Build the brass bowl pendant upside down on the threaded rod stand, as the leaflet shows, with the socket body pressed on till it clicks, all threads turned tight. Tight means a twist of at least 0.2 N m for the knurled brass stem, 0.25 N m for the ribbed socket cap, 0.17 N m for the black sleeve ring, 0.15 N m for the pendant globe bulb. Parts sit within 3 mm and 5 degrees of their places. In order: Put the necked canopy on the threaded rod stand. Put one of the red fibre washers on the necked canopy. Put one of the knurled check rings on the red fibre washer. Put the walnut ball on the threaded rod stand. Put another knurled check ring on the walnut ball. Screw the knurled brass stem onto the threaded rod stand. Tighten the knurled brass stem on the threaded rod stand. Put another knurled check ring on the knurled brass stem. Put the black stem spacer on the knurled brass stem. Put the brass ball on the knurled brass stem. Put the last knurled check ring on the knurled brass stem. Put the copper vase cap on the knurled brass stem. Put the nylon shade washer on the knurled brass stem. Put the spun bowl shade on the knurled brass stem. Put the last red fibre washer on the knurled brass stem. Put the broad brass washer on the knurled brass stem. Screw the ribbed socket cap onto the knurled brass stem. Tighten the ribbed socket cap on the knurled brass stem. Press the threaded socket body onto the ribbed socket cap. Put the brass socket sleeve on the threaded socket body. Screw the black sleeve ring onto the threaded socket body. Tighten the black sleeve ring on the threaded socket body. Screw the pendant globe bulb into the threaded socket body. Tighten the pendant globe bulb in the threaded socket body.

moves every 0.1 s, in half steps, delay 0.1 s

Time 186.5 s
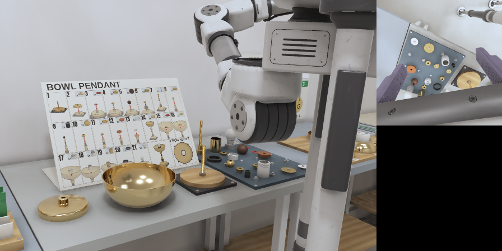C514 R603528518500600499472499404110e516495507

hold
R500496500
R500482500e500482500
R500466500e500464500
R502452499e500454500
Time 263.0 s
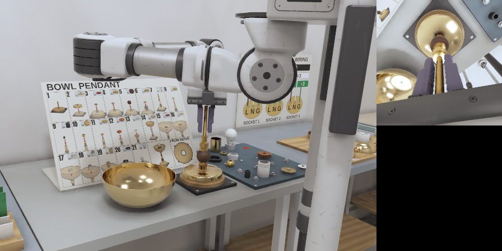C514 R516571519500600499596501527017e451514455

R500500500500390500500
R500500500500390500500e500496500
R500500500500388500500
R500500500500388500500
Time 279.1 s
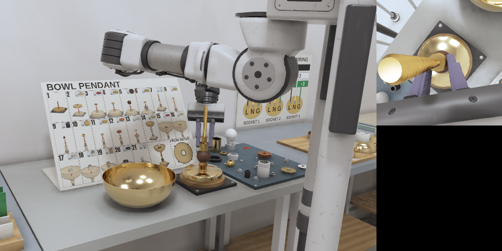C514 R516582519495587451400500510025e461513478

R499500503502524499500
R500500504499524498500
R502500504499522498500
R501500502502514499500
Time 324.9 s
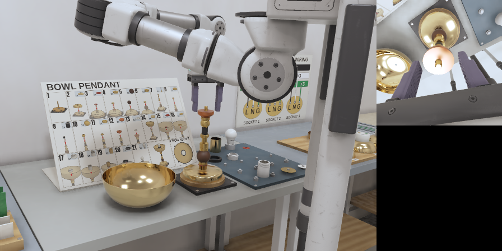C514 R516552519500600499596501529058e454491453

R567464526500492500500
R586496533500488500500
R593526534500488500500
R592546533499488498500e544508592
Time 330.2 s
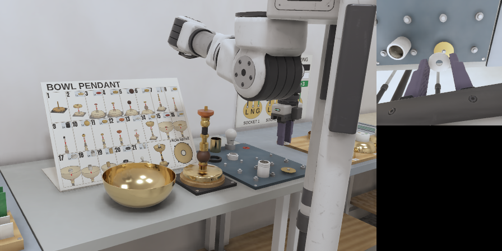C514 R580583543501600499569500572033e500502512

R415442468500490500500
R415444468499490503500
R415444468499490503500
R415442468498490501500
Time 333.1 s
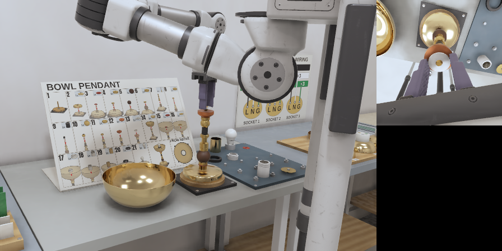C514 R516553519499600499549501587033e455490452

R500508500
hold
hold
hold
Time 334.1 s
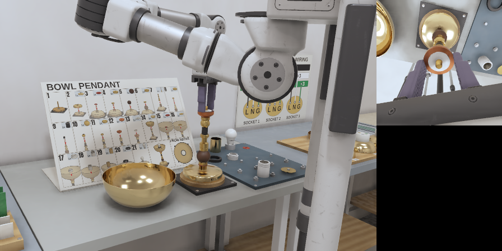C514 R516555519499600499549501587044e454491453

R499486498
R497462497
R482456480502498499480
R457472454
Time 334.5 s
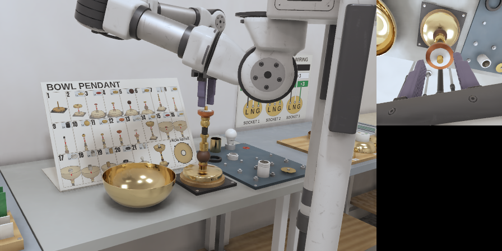C514 R515550519499600499549501587044e455489452

R440496435504498498500e479524397
R437522430e480538388
R438538432504498498500
R440546435
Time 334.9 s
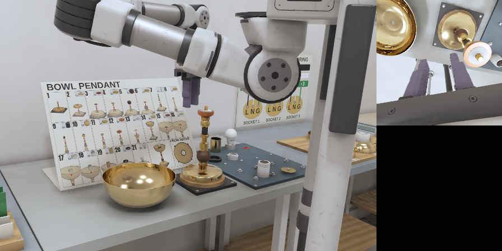C514 R503551505501600502548498588027e451493431

R441550434502498499500
R442550436504498498500
R440550437504496498500
R440550437
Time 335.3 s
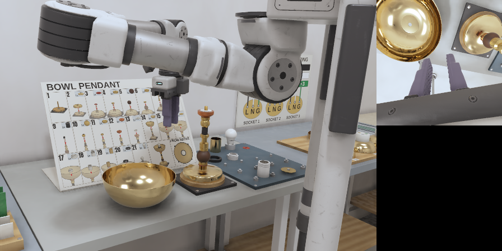C514 R490561491503600505546495588024e452503407

R441550434502498499500
R441548434504498498500
R440548437504498498500
R440550437504498498500
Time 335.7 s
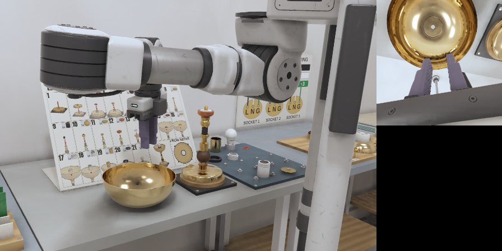C514 R475574475505600507545491589024e464513380

R441550439e553536427
R444550440503498501500
R457550454503498501500
R475548474502498499500
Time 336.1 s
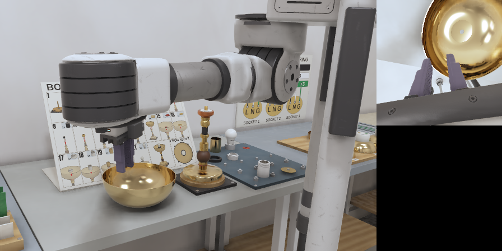C514 R464584463505599510543489589024e473519369

R489534490
R497516497
hold
hold
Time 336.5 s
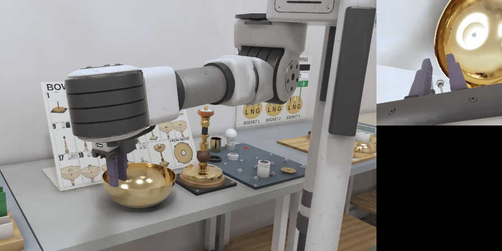C514 R462590461505599510543488590024e476523366

hold
R500510500
R497518499
R498520501
R501518502
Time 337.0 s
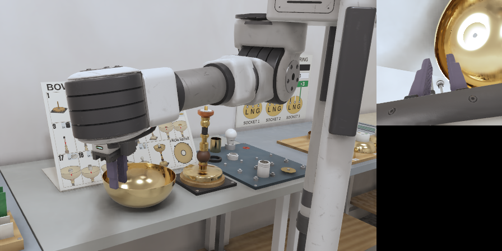C514 R462592461505599510543489590024e476524366

R501512502
R500504500
hold
R500500500500500500476
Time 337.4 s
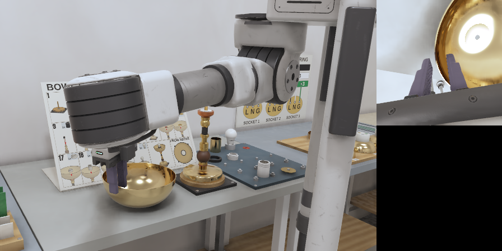C514 R462594461505599510543489590024e476525366

hold
hold
hold
hold
hold
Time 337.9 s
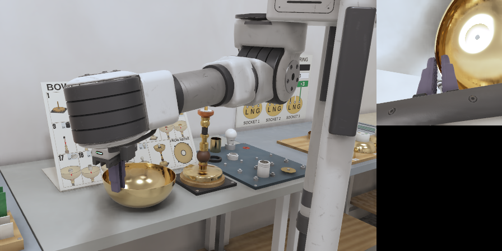C514 R462594461505599510543489590004e476525366

hold
hold
R503480501
R506456504
R514432511
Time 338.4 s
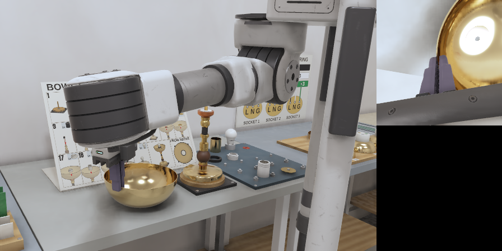C514 R462592461505599510543489590004e475523366

R523414520
R529408524
R532408527502500499500e483466516
R534408526e482464524
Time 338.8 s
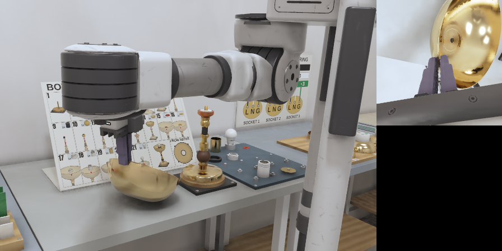C514 R466576465505599510543489590006e473515369

R532412527
R525434521
R511468510
hold
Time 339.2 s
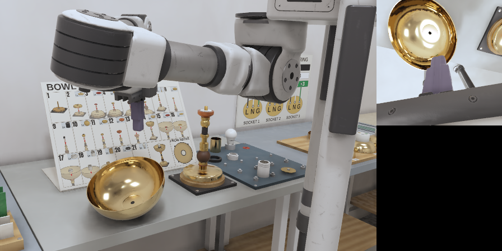C514 R473557471505599510543489590000e469507373

hold
R500500500500500500500
hold
hold
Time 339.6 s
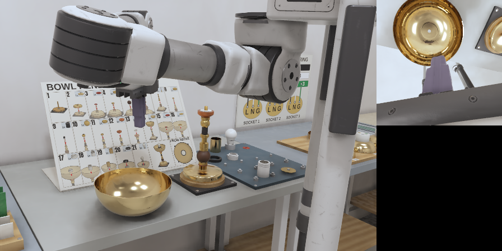C514 R473557471505599510543488590000e469506374

hold
hold
R492512486500500500524
R482526471
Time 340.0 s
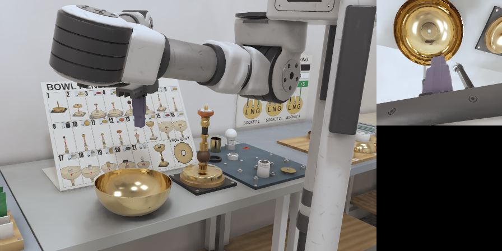C514 R473557471505599510543488590000e469506374

R474548457
R470566450
R467574447
R467574447
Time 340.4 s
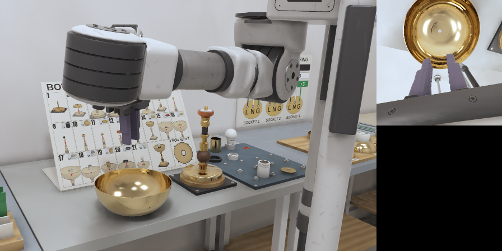C514 R467569461505599511543488590024e479515363

R468574449
R473572455
R482562471
R492546486
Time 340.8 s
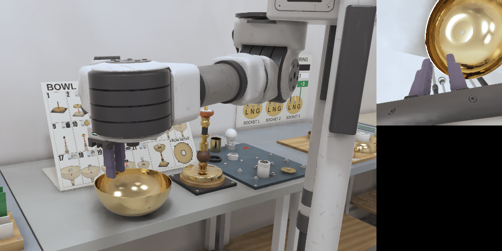C514 R462583451505599511543488590024e485521358

R496524495
R499508498
hold
hold
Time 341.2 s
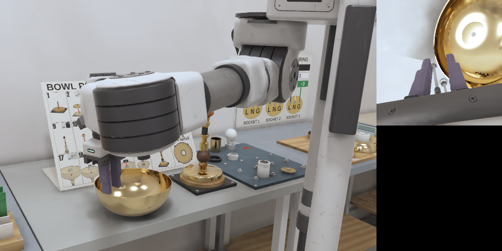C514 R461590449505599510543489590024e487524357

R498512501
R496526502
R498528501e501522502
R501524502
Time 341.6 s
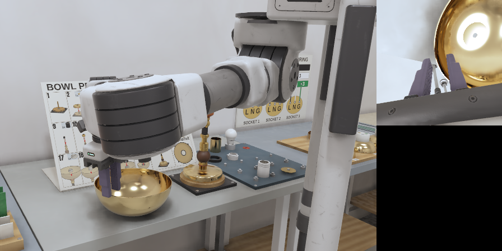C514 R460593450505599510543489590024e487527357

R501514502
hold
hold
R500500500500500500476
hold
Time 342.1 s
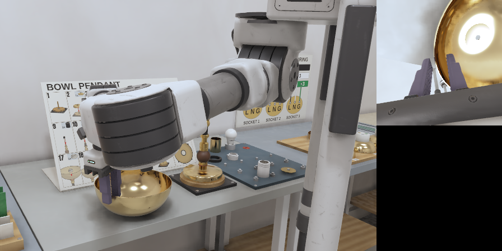C514 R460596450505599510543489590024e487528358

hold
hold
hold
hold
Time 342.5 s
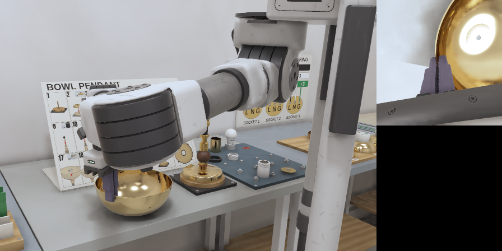C514 R460596450505599510543489590002e487528358

hold
hold
R500486500
R500476500
R500480500
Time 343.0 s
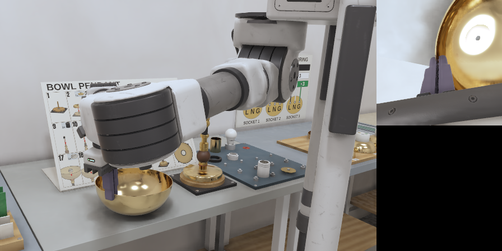C514 R460594450505599510543489590002e486528358

R500490500
hold
hold
R503490501504500498500
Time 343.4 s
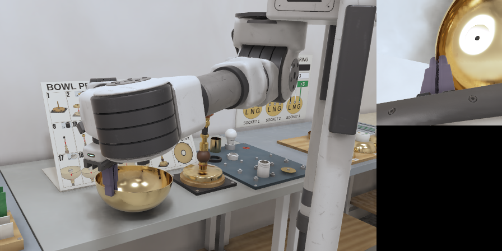C514 R460592450505599509543489590002e486526358

R503482503
R504478505
R505474506
R509466511
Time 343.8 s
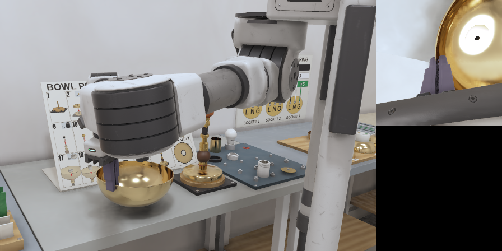C514 R461589450505599510543489590002e486525358

R516458515
R520450519
R525444526
R527438530
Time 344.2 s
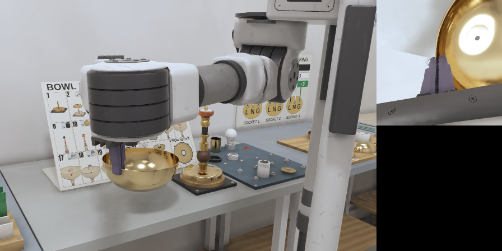C514 R464579454505599510543488590002e484520359

R528436531
R530432532e474470525
R531428534e471470529
R533426533
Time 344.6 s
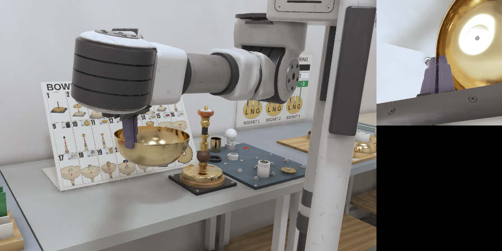C514 R471565461505599510543488590002e478513364

R534424535
R534424535
R533422538
R534422540504500498500
